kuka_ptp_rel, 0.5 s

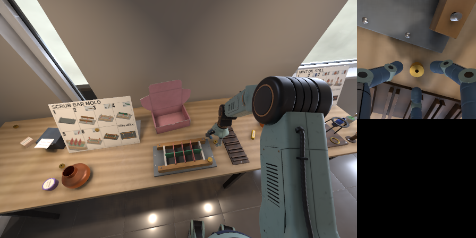R joints -5 43 96 -1 33 0, 506 48 36, 0 0 -100, 100 10 0, 49, tips 0 -32 147, 28 16 146, -28 16 147. Torso joints 280. Base. Head 8 50. Camera 49 221 746, 64 9 -77, 14 -99 0

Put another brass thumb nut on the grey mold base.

PTP_REL {A1 0.14, A2 1.45, A3 -0.56, A4 0.01, A5 -0.88, A6 -0.14}
GRIP(49.2)
